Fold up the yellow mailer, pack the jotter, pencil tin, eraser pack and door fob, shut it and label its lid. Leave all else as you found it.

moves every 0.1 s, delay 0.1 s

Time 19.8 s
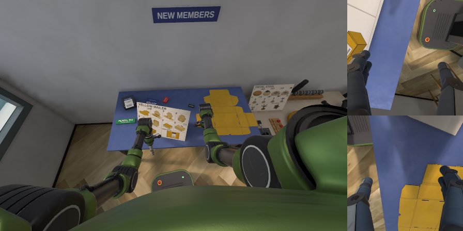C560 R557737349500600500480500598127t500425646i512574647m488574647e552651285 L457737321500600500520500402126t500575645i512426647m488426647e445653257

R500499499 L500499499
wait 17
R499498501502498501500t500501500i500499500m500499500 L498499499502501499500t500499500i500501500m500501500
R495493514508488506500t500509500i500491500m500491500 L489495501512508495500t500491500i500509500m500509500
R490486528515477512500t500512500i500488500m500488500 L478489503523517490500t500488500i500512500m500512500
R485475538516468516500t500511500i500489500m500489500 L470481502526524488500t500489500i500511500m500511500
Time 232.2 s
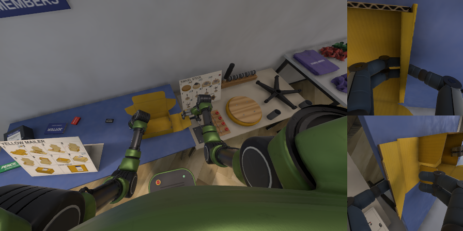C560 R521713364431570485431429486047t500467630i512531631m488531630e550652285 L436715347500598521402505479004t500510626i512489629m488489629e445654253

R481475492502500506500t500497503i500503503m500503503
R485470493502500508500
R485469492501500509500t500498503i500502503m500502503
R484469492501499511500i500501502
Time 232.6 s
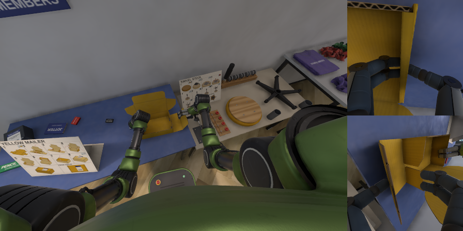C560 R513705361426565487436424484055t500463633i512535634m488535633e550653280 L436715347500598521402505479004t500510626i512489629m488489629e445654253

R483470491500499513500t500500502
R481474491500499514500
R478477490499499515500t500502501
R475479490498499516500t500503500
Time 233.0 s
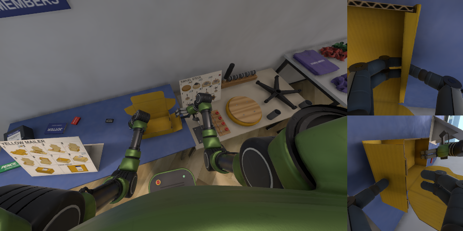C560 R506693358415551486451415484058t500461635i512535635m488536635e550653277 L436715347501598521402505479004t500510626i512489629m488489629e445654253

R473482490497499516500t500502500
R470487489496499516500t500504499i500498499m500497499
R468493488496499516500t500508498i500495499m500494499
R467499488497499516500t500514496i500490498m500490498
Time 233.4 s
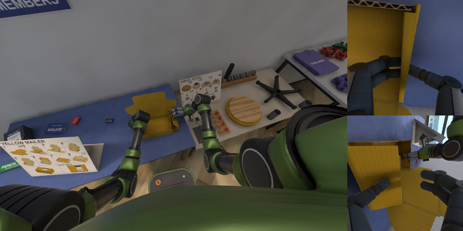C560 R495688355407533483469406487051t500466634i512534635m488533635e549654276 L436715347500598521402505479004t500510626i512489629m488489629e445654253

R471503490497499515500t500514495i500489497m500490497
R485506495498499513500t500513494i500489496m500490496
R502507499498500510500t500510490i500490492m500491492
R514508502498500508500t500503494i500497495m500496495
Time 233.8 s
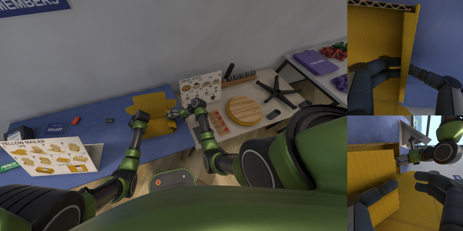C560 R488689353404518481483402489025t500481628i512522631m488523631e549654276 L437715347500598521402505479004t500510626i512489629m488489629e445654253

R518508502499500507500t500496500i500501499m500501499 Li500508496m500508497
R516511502500499505500t500483506i500512503m500511503
R513514500501499504500t500488506i500507503m500507503
R509516499502500502500t500484504i500509502m500509502
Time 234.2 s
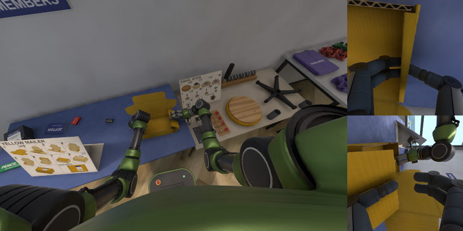C560 R495692354403511480491401490036t500474628i512527630m488526630e550653278 L436715347500598521402505479004t500510626i512489629m488489629e444654253

R505518499503500501500t500487502
R501519498504500498500t500489501
R499518497505501496500
R498513497504501496500
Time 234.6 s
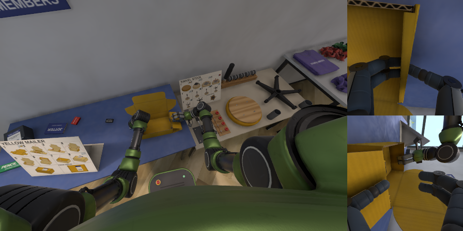C560 R497697354403513481489402486050t500464630i512531631m488531630e551653278 L436715347500598521402505479004t500510626i512489629m488489629e445654253

Rt500498501
hold
Rt500501500
Rt500502500
Rt500503500 Lt500493497i500506497m500506497
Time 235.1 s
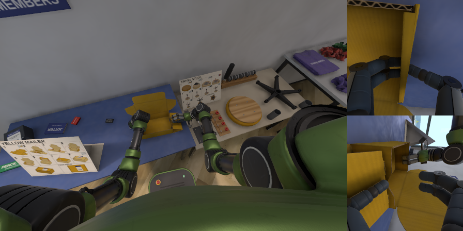C560 R496700354403517482486402483052t500462630i512531631m488531630e551654276 L436715347500598521402505479004t500510626i512489629m488489629e445654253

Rt500503500 Lt500498499i500502499m500502499
Rt500503500 Lt500501500i500499500m500499500
Rt500503500 Lt500502500i500498500m500498500
Lt500503500i500497500m500497500
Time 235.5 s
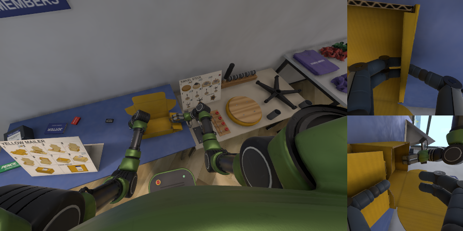C560 R496700354403517482486402483050t500465630i512531631m488531630e551654276 L436715347500598521402505479006t500511627i512488629m488488629e445654253

Rt500502499 Lt500504500i500496500m500496500
Rt500502499 Lt500514502i500487501m500487501
Lt500526506i500480505m500480505
Lt500526515i500478514m500478514
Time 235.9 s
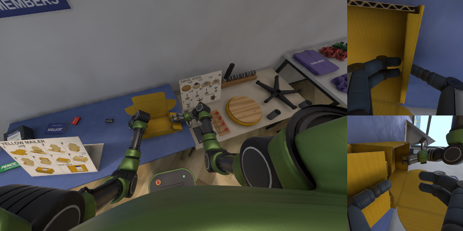C560 R496700353403517482486402483046t500468629i512531631m488531630e551654276 L437716347500598521402505479024t500521628i512480630m488480630e445654253

Lt500516513
Rt500499500
Rt500499501 Lt500502503i500495503m500495503
Rt500498501 Lt500502502i500497502
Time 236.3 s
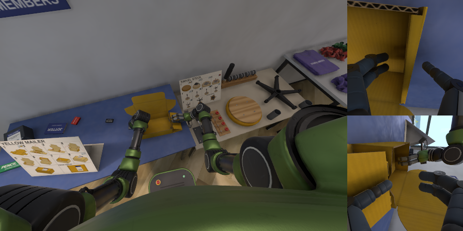C560 R496700353403517482486402483046t500469629i512531631m488531630e551654276 L437715347500598521402505479066t500542642i512459644m488459644e445654253

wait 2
Rt500498500
L500497499
L500486499
L500473499
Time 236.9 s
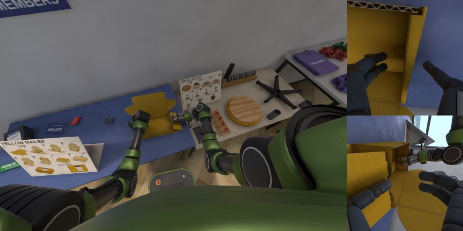C560 R496700353403517482486402483047t500467629i512531631m488531630e551654276 L437715347500598521402505479069t500544643i512458645m488458644e445654253

L500464499
L503463500500500499500
L514469505500497494500
Rt500498501 L527476510500493487500
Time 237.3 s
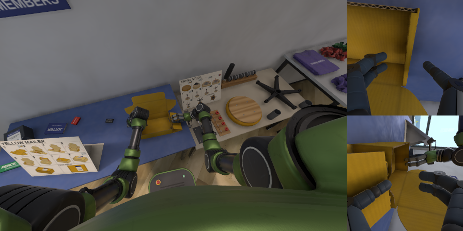C560 R496700353403516482486402483047t500467629i512531631m488531630e551654276 L437703347501598522402506479069t500544643i512458645m488458644e445654253

L536481514500491483500
L539485515500490481500
Rt500499500 L539492516500489481500
L538501517500488481500
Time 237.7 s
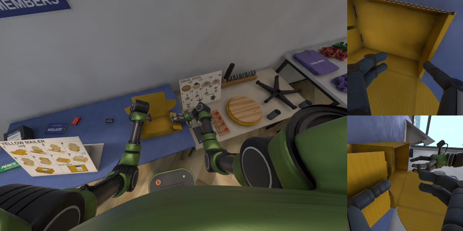C560 R496700353403516482486402483048t500466630i512531631m488531630e551654276 L450697352518596523409525468069t500544643i512458645m488458644e446652261

L532512515501488483500
L524523511501490485500
L513533506501492488500
L504539502502495491500
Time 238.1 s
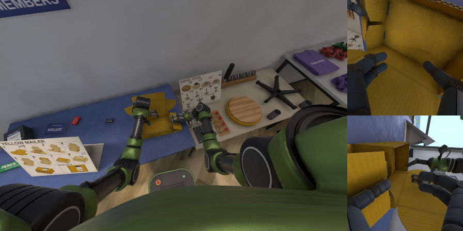C560 R496700353403516482487402483048t500467630i512531631m488531630e551654276 L462702357534590527421543456069t500544643i512458645m488458644e446651264

L498534499502497494500
L496524497502499496500
L495516498502500497500
Rt500499500 L495513498502500498500
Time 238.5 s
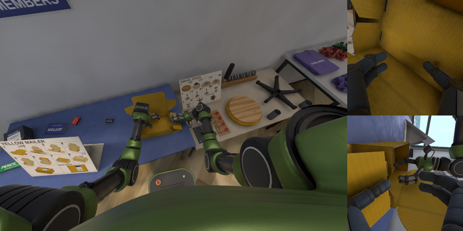C560 R496700353403516482486402483048t500467630i512531631m488531630e551654276 L462712358539587530426549454069t500544643i512458645m488458644e446651263

Rt500500501 L496511498
R501498499t500497503i500503503m500503503 L498507497
R506489500500500498500t500497504 L500506498
R513480501500501497500t500495506i500504505m500504505 L500507498499501500500
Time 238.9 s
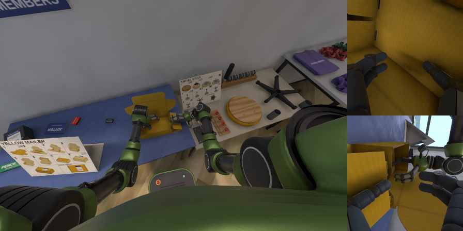C560 R496700353403516482487402483049t500466630i512532631m488532631e551654276 L460716358541586531427551455067t500542643i512458645m488458644e445652262

R518473501500501495500t500495506i500503504m500503504 L501506498
R520473502500502495500t500493507i500504505m500504505 Lt500505501
R519476504499501495500t500494507i500503505m500503505 Lt500506501
R518481505499501495500t500493507i500504506m500504506 Lt500507501
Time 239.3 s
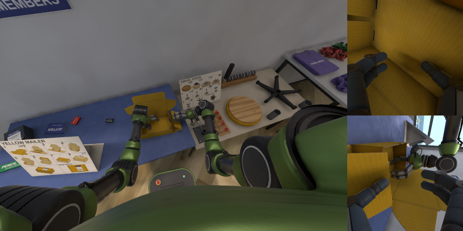C560 R503691354404522484480403484062t500459639i512538638m488538638e552654274 L460717358540587530426550455064t500539643i512458645m488458644e445651263

R517484506499500495500t500494506i500503505m500503505 Lt500508501
R518485506500500496500t500498504i500504506m500504506 Lt500509501
R518486507500500496500i500503504m500503504 Lt500510501
R517487507499500495500t500499500i500505503m500505503 Lt500510501
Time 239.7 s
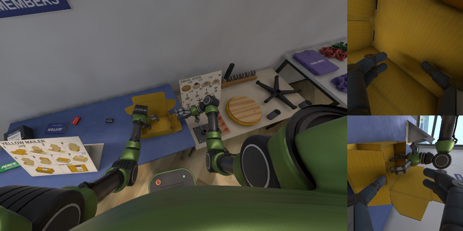C560 R509686356405527485475404484073t500453645i512542644m488542644e552654276 L460717358540587530426550455065t500539643i512458645m488458644e445651263

R517488507499500495500i500503501m500503501 Lt500511501
R516491506499500495500t500496499i500504500m500504500 Lt500511501
R515496506499500495500t500497500i500503500m500503500 Lt500512501
R514501506499500495500t500496500i500504500m500504500
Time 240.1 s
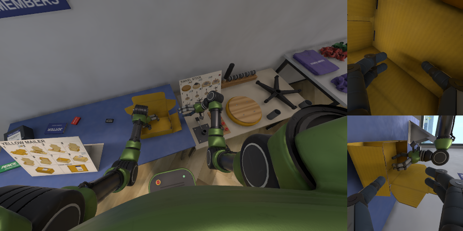C560 R516682359407533485469406486080t500451645i512547646m488547646e553653280 L460716358540587530426550455066t500541643i512458645m488458644e445651263

R513504507499500495500t500496500i500504500m500504500 Lt500513501
R512505507499500495500i500504500m500504500
R512505507499500495500t500496500i500504500m500504500 Lt500513501
R512505506498501495500i500504500m500504500 Lt500514501
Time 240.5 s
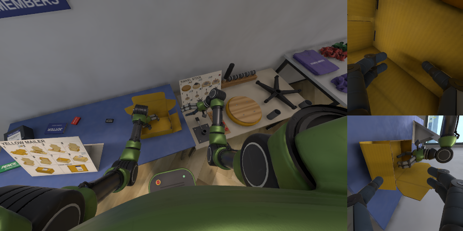C560 R521684362409539484463408487088t500447645i512552647m488552646e554652283 L460716358540587530426550455067t500541643i512458645m488458644e445651263

R509508505498501496500t500495500i500505500m500505500
R506511504499500496500 Lt500514501
R502515502499500497500t500495500i500505500m500505500 Lt500514501
R499517502499500498500t500496500i500504500m500504500
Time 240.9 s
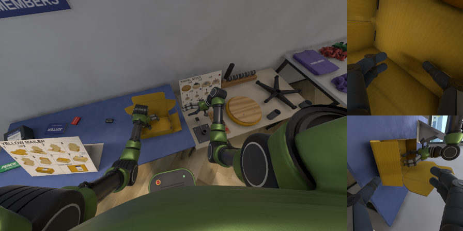C560 R524687364411543484458410489098t500442646i512557647m488557647e554651286 L460716358540587530426550455067t500542643i512458645m488458644e445651263

R498519501499500498500t500495500i500505500m500505500 Lt500515500
R498519501499500498500t500496500i500504500m500504500
R498520501499500498500t500495500i500505500m500505500
R498518501499500498500t500497500i500503500
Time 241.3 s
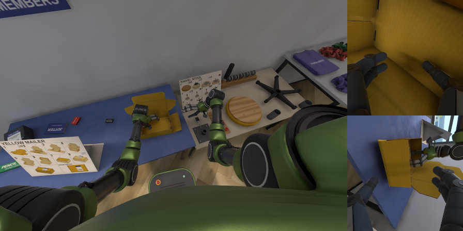C560 R524693364412544483457410490108t500437646i512562647m488562647e554651286 L460716358540587530426550455067t500542644i512458645m488458644e445651264

R499512501m500502500 Lt500515500
R499506500 Lt500516500
hold
hold
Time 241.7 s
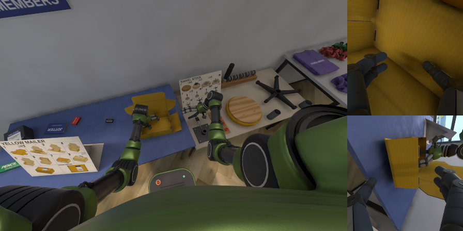C560 R524698365413546483455411491114t500434646i512564647m488565647e554651287 L460716358540587530426550455068t500542644i512458645m488458644e445651263

hold
R490506498501501500500 L499508497t500508500m500501500
R481513496502501500500 L499509497t500498500i500503500m500504500
R474518494502501500500 Lt500490498i500509499m500509499
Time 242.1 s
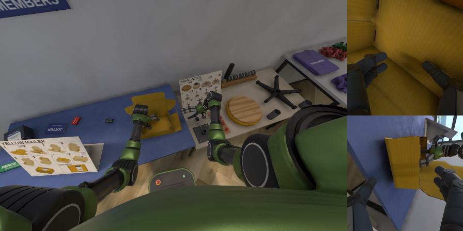C560 R521700364413546484455411490114t500434646i512564647m488565647e553651286 L460716358540587530426549455065t500540643i512458645m488459644e445651263

R473518495503501500500t500501500m500499500 L500509498501501499500t500487498i500512498m500512498
R475512494503501500500 L502507499t500482495i500515496m500515496
R478505493503501501500 L502504499501501499500t500484495i500514496m500513496
R480499493503501501500i500499500 L501501499t500490495i500509496m500508496
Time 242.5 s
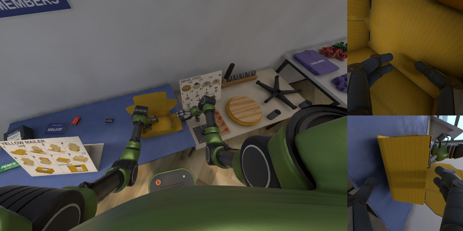C560 R512705362412546486455411488112t500435646i512564647m488564647e552652282 L461719357540587530426550456030t500521638i512474641m488474641e445651262

R480497492503500501500i500501500 Lt500498497i500503497m500502497
R481495492t500505501i500496501m500496501 Lt500513493i500493491m500493491
R483492492503500500500t500503500i500497500m500497500 Lt500522502i500484500m500484501
R486490492503500500500t500505501i500496501m500496501
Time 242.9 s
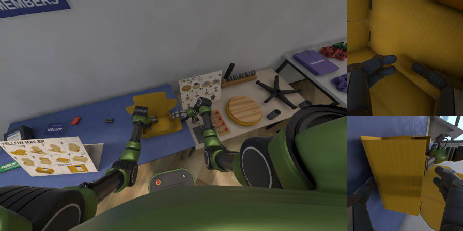C560 R506704360412546487456411485109t500437646i512563647m488562647e550653279 L460719357541586530426550456033t500525633i512475635m488474634e445651263

R489489492503500500500t500512501i500491501m500491501
R491490493503500500500t500521502i500485502m500485502
R492493493502500499500t500522501i500484501m500484501 Lt500506502m500499500
R492495494502500498500t500518500i500488501m500487501 Lt500507502
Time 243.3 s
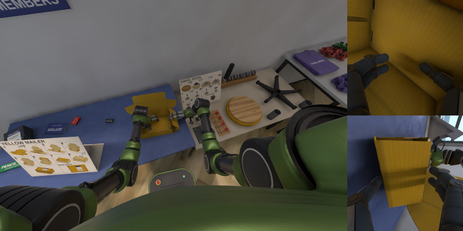C560 R501701357412547489455412482078t500454648i512549649m488548649e550654274 L460718358541586530426550456056t500535637i512462639m488462639e445651263

R492497494502501498500t500506500i500497500m500496500 Lt500507502
R492499494502501498500t500486498i500507498m500508498 Lt500508502
R493500494502500497500t500485497i500505498m500507498 Lt500508502
R494501495502500497500t500487496 Lt500509502
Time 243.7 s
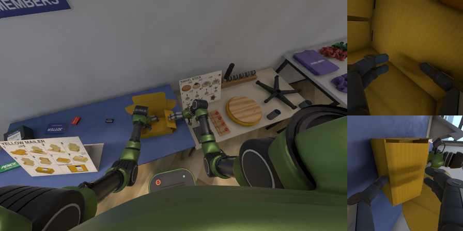C560 R499700356414550491452414480083t500449646i512549648m488549648e549654271 L460718358541586530426550456058t500536637i512462639m488462639e445651263

R494501496501500497500t500495498i500499499m500498499 Lt500509502
R494501496501500498500t500504501i500499500m500499500 Lt500510502
R494501495501501497500t500509502i500498500m500497500
R493502495502501497500t500511502i500497500m500497500 Lt500511502
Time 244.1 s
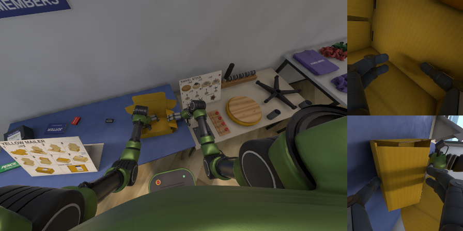C560 R497701355416553492449417479085t500447645i512548647m488548647e549655270 L460718358540586530425550456058t500537638i512462639m488462639e445651263

R492503495i500497500m500497500
R492504496502500498500t500507500i500496500m500496500 Lt500511501
R492504496502500498500t500506500i500496500m500496500 Lt500511501
R491505496502500497500t500505500i500496500m500496500 Lt500511501
